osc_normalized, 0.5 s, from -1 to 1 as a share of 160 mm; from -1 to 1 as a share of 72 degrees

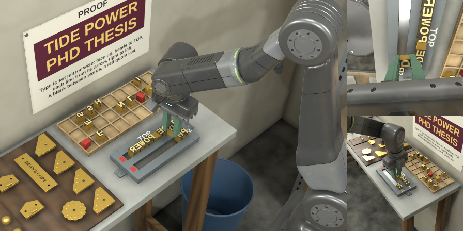R 491 19 65, 0 0 -100, 100 1 0, 20. Camera -40 883 1149, 37 -60 -71, -80 -59 8

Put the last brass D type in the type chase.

[-0.047, -0.016, -0.025, 0.000, 0.000, -0.106, 1.00]
